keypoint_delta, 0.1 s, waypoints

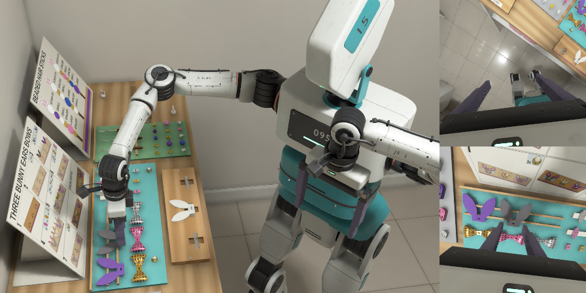R -243 1186 998, 0 100 0, -17 0 99, 53. L 272 877 803, 0 100 0, -77 0 64, 128. Base. Camera 1235, 2 65 76, 100 -4 0

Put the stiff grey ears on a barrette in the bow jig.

R502521502498500499499500499 L500500500 B500500500
